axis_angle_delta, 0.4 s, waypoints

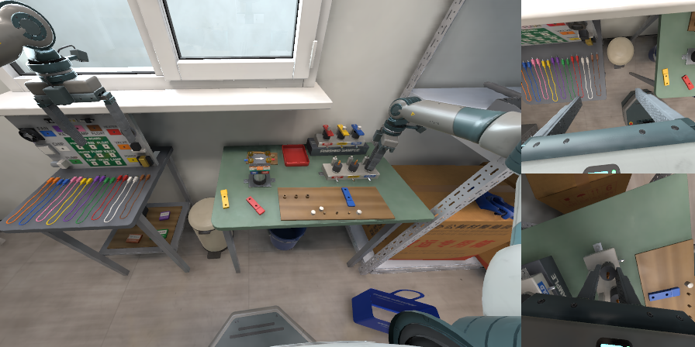R 653 -572 65, 0 0 -100, -86 51 0, 35. L 625 394 293, 0 0 -100, 0 -100 0, 128. Base. Camera 136 -10 586, 70 -9 -71, -12 -99 0

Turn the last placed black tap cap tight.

right position: 0.1 0.0 -0.1; rotation: 0.00 0.00 -1.00 61.3; gripper: 2.9
left position: 0.0 0.0 0.0; rotation: -0.99 0.17 -0.02 0.1
base: 0.0 0.0 0.0
